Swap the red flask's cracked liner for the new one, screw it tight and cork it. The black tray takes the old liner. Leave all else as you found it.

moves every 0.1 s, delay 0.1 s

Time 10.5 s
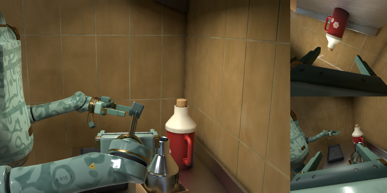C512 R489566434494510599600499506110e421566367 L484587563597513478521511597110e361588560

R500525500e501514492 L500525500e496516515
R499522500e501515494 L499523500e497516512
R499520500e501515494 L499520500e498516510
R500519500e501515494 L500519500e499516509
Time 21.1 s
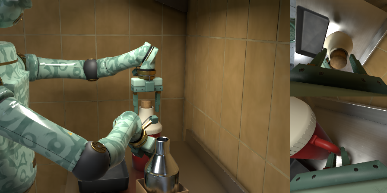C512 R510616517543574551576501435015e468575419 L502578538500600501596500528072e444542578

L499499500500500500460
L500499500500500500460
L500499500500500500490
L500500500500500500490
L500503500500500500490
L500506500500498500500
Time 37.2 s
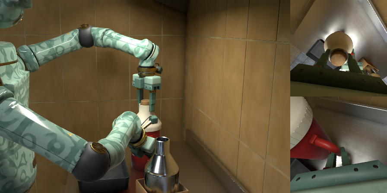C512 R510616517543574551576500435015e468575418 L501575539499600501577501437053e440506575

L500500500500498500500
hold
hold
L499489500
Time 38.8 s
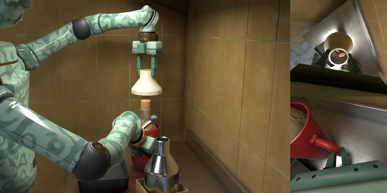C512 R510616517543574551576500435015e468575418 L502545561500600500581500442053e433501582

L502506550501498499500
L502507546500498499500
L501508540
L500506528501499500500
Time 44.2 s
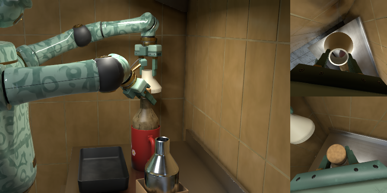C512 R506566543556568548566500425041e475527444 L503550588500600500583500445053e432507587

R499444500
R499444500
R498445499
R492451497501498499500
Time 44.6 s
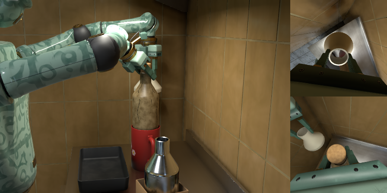C512 R505540543556568548566500425041e472511445 L503550588500600500583500445053e432507587

R484460494501495499500
R468476488501489500500
R454492483500484500500
R448505480500481500500
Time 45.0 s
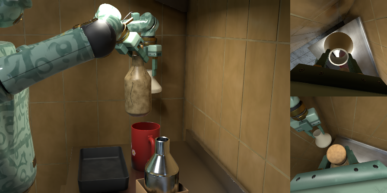C512 R495529540550567555574500433041e471505440 L503550589500600500583500445053e432507587

R448513481500479500500
R452524483500479500500
R458534486499479500500
R464543488499479501500
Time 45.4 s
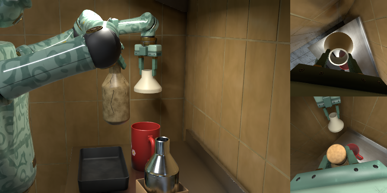C512 R474536532532566568591499458041e475510427 L503550588500600500583500445053e432507587

R469547489499480501500
R475549491500482500500
R480547493500485500500
R487538495499491501500
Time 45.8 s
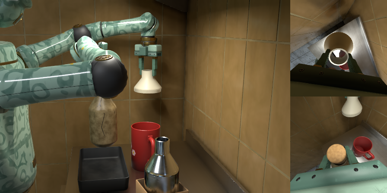C512 R462556528512566574599499484041e479525420 L503550588500600500583500445053e432507587

R493525498499496501500
R497512499
hold
hold
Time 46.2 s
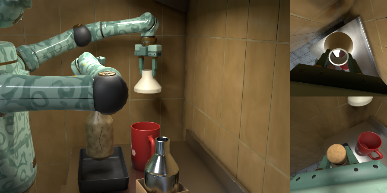C512 R460566528507567574600500490041e479534419 L503550588500600500583500445053e432507587

hold
R500507500
R500517500
R499524499
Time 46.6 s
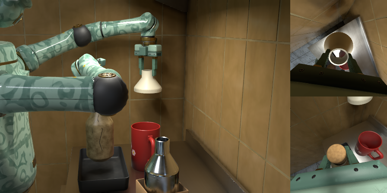C512 R460568528507567574600500490041e479535419 L503550588500600500583500445053e432507587

R499526499
R499522499e499513500
R499517499e499508501
R499512499e499506501
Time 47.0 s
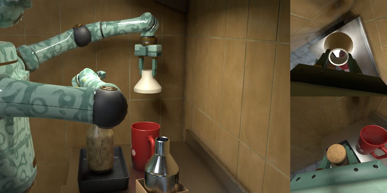C512 R460579528507567574600500490041e479542418 L503550588500600500583500445053e432507587

R499508499e499505501
R500504499e500502500
hold
hold
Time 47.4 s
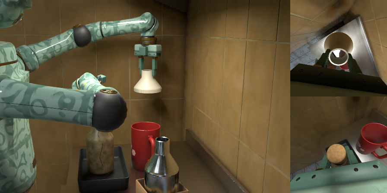C512 R460581528507567574600500490041e479544418 L503550588500600500583500445053e432507587

hold
R499503499500500500518
R499502499
R500500500
R500496499
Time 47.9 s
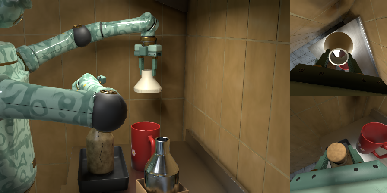C512 R460582528507567574600500490059e479544418 L503550588500600500583500445053e432508587

R498490491
R499483481500501500520
R505479468499503500500
R513479459499506500500
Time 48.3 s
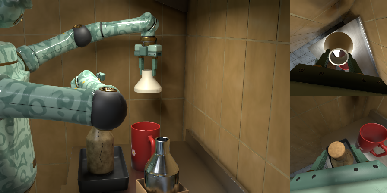C512 R460578524508567574599500490079e479542414 L503550589500600500583500445053e432507587

R521482454499509500500
R527486453498510500500e487486450
R530489452498511500500e483487451
R531490452499512501500e479492452
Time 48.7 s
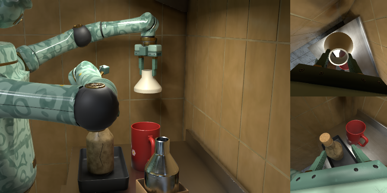C512 R470570502518568571597500476079e473535390 L503550588500600500583500445053e432508587

R531492452499513501500e476495454
R531493452499512500500e473495457
R531495451500512499500
R531496451500512500500
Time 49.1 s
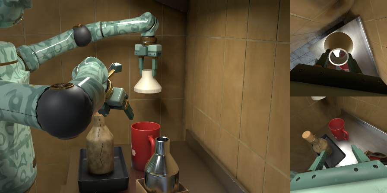C512 R482567484528569567592500461079e465533375 L503549588500600500583500445053e432507587

R531498451500513500500
R532500452500513499500
R531501453501512499500
R529502457501511499500
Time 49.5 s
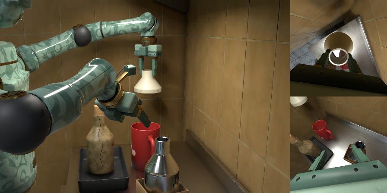C512 R495566463541568561583500445079e451534360 L503550588500600500583500445053e432507587

R523506475500507499500
R517510493500504500500
R509508501
R503503501
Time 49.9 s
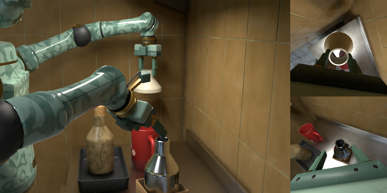C512 R506569451548567557576500435079e446536356 L503550588500600500583500445053e432507587

hold
hold
hold
R500500501
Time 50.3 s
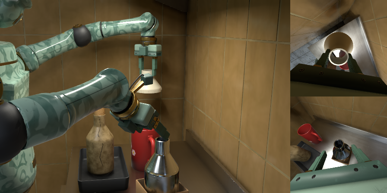C512 R506569451548567557576500435079e446536356 L503549588500600500583500445053e432507587

R501501502
R505506506
R510511511500500500480e513501510
R513514514
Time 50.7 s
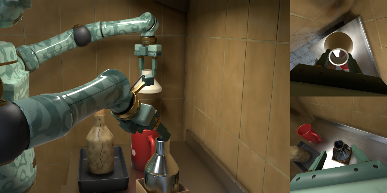C512 R507571453548567557576500435079e447537358 L503549588500600500583500445053e432507587

R512515515
R510515513
R510513511
R508512510
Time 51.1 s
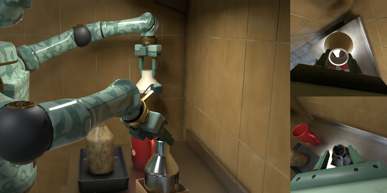C512 R513577459548567557576500435059e454538363 L503550588500600500583500445053e432507587

R506509508
R504505505
hold
hold
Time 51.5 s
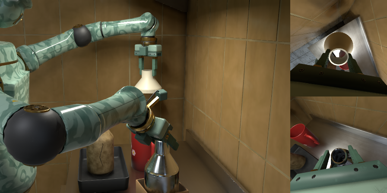C512 R516582462548567556576500435059e457541366 L503550588500600500583500445053e432507587

R499499499500500500474
hold
hold
hold
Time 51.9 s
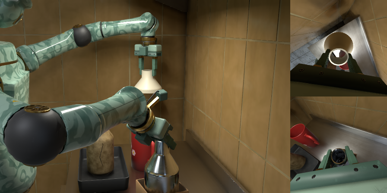C512 R516582462548567557576500435042e457541366 L503550588500600500583500445053e432507587

R499497500
R499488500
R499476500
R499465500
R499456500
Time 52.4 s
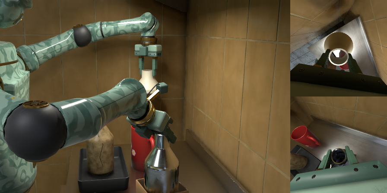C512 R516575462547568556576500435042e457539366 L503550588500600500583500445053e432507587

R499451500e501480501
R499452501e502479503
R499453506500501499500e505479507
R499457514500502499500e510479514
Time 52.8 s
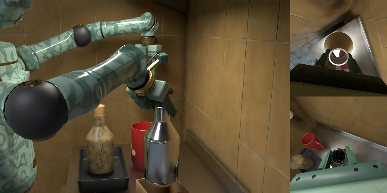C512 R516555462547568556576500435042e458531367 L503550588500600500583500445053e432507587

R497466529501503499500
R496477542501505499500
R496482548500506499500
R496483548500506500500
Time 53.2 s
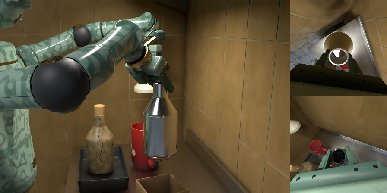C512 R515542477551567553572500431042e465522377 L503550588500600500583500445053e432507587

R495485545501505500500
R494487540501505499500
R496490528500504499500
R497493517
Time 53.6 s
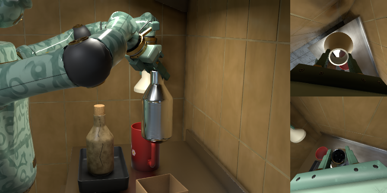C512 R514537495555567549566500425042e473515396 L503550588500600500583500445053e432507587

R499496507
R499498502
hold
hold
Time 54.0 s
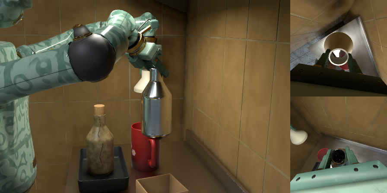C512 R513536498556567549566500425042e474513401 L503550588500600500583500445053e432507587

R496498511
R494498525
R491499539500501500500
R489499549
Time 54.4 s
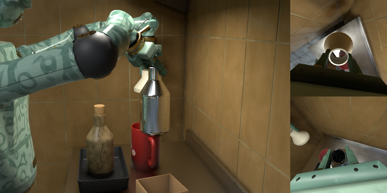C512 R512536506556567549566500425042e475512406 L503550588500600500583500445053e432507587

R489499553
R488499554
R488499553
R489500550
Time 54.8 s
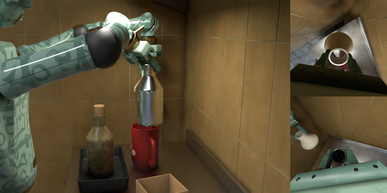C512 R508536529556567548565500424042e475510428 L503550588500600500583500445053e432507587

R491505536
R494509520
R498506507
hold
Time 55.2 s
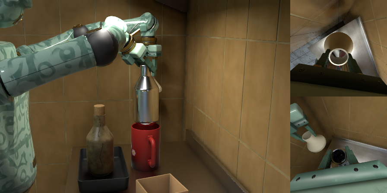C512 R505539543556567548565500424042e472511444 L503550589500600500583500445053e432507587

hold
hold
R499499499
R499501499
R499503499
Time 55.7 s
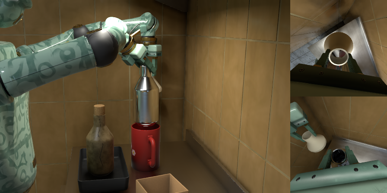C512 R505539543556567548565500424042e472511444 L503550589500600500583500445053e432507587

R499504499
R499504499
R499504499
R499504499
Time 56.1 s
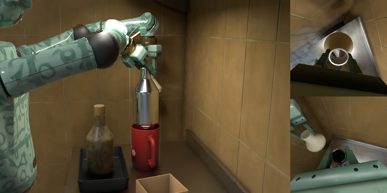C512 R505541543556567548565500424042e472512444 L503550588500600500583500445053e432507587

R499504500
R499504500
hold
hold
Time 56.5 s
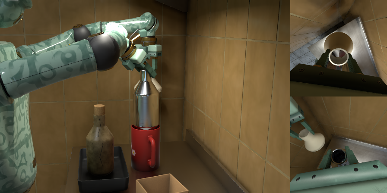C512 R505544543556567548565500424042e473514444 L503550588500600500583500445053e432507587

hold
hold
R499510499
R499522499
R499530500
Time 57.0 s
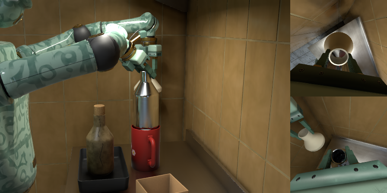C512 R505545543556567548565500424042e473515444 L503550588500600500583500445053e432507587

R499535500
R499537500
R499538499
R498537499
